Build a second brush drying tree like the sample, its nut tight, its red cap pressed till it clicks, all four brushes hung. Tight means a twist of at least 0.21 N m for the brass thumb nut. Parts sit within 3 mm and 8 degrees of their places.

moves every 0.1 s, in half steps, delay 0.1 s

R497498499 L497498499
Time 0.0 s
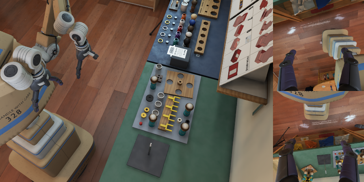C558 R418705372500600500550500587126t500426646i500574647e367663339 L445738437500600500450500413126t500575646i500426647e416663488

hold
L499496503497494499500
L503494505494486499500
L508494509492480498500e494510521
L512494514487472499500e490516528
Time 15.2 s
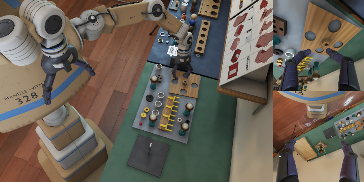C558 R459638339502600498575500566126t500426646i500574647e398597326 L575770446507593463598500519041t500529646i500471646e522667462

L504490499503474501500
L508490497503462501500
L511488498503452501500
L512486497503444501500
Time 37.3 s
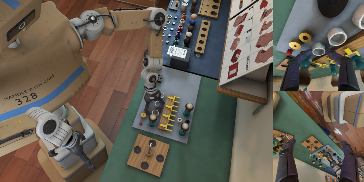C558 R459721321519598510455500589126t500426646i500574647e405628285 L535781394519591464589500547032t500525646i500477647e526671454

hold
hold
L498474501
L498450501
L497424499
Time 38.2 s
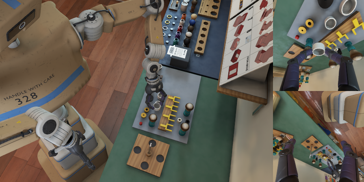C558 R459721321519598510455500589126t500426646i500574647e405628285 L535753391517592463590501543032t500525646i500477647e521661466

L506452429504528507500
L505484413506534508500
L504508408506536508500e544504399
L504518408503538508500e536506392
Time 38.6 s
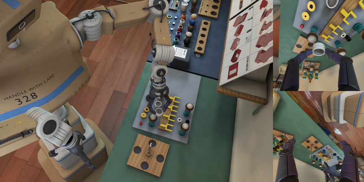C558 R459721321519598510455500589126t500426646i500574647e405628285 L537751375503593464598505522032t500525646i500477647e529662449

L505520413500536507500e528508393
L504522411500536507500e518514392
L505522410498536508500e506520390
L505522410496536508500e497520387
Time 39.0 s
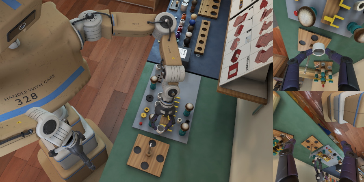C558 R459720321520598510455500589126t500426646i500574647e405628285 L538756355487593465599512494032t500525646i500477647e534664426

L505524413496534508500e488524376
L505528417494532506500e472530375
L505536425494528506500
L503540450497518502500
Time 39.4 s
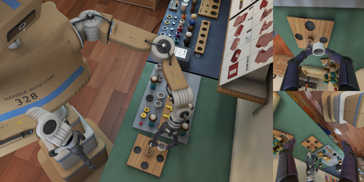C558 R459721321519598510455500589126t500426646i500574647e405628285 L539764337471590467593518468032t500525646i500477647e528671398

L501542476497508499500
L498538494499502498500
L498532501
L497518502
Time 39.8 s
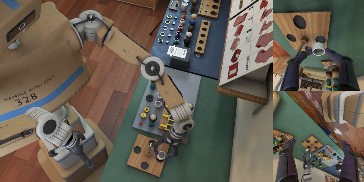C558 R459721321519598510455500589126t500426646i500574647e405628285 L540773333470590468592518464032t500525646i500477647e520679388

L497504502499500498500
hold
hold
hold
hold
